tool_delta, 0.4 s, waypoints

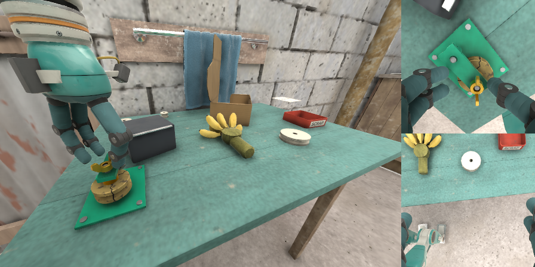R 340 -125 171, -12 91 41, 95 -1 31, 126, tips 0 -75 146, 12 74 147, -12 74 147. L -154 123 176, 0 100 1, 93 0 -38, 43, tips 0 31 145, 12 -30 146, -12 -30 146. Base. Head -15 26. Camera 203, 0 43 90, 100 0 0

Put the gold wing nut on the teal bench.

R500500500 L491512505500500495483t500491500i500508500m500508500 B500500500 E499500
